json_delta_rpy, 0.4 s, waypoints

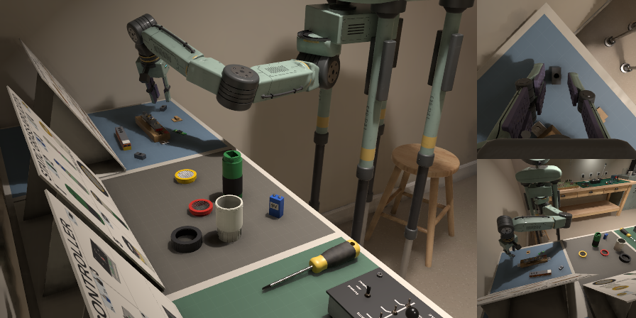R 672 -209 903, -21 -30 -93, -83 56 0, 31. Camera 939 1224 1404, -31 -83 -45, -94 35 0

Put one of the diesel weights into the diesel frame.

{"arm": {"position": {"x": -5.8, "y": -9.2, "z": -27.5}, "rotation": {"roll": 0.0, "pitch": -0.1, "yaw": 0.0}}}
